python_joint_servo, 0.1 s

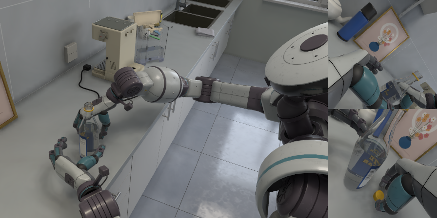R joints 97 37 -58 109 -129 77 -148, 779 -40 38, 2 1 -100, 87 49 2, 38, tips 21 28 154, 30 86 155, 6 88 154. L joints 46 32 -8 124 55 -38 75, 722 117 125, 27 -96 -9, -96 -27 0, 100, tips 21 2 154, 30 -118 154, 6 -118 154. Torso joints 293. Camera 302 731 768, 23 -81 -55, -93 -35 12
right.servo_j([1.686, 0.639, -1.010, 1.897, -2.252, 1.343, -2.586])
right.gripper.move(0.038)
right.move_thumb(0.021, 0.028, 0.154)
right.move_index(0.030, 0.086, 0.155)
right.move_middle(0.006, 0.088, 0.154)
left.servo_j([0.794, 0.564, -0.142, 2.168, 0.963, -0.667, 1.308])
left.gripper.move(0.100)
left.move_thumb(0.021, 0.002, 0.154)
left.move_index(0.030, -0.118, 0.154)
left.move_middle(0.006, -0.118, 0.154)
torso.move(0.293)

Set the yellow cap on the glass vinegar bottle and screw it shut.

right.servo_j([1.679, 0.632, -1.022, 1.876, -2.247, 1.342, -2.593])
right.gripper.move(0.029)
right.move_thumb(0.021, 0.033, 0.154)
right.move_index(0.030, 0.080, 0.155)
right.move_middle(0.006, 0.085, 0.154)
left.servo_j([0.794, 0.565, -0.142, 2.168, 0.965, -0.666, 1.308])
left.gripper.move(0.101)
left.move_thumb(0.022, 0.003, 0.153)
left.move_index(0.030, -0.118, 0.155)
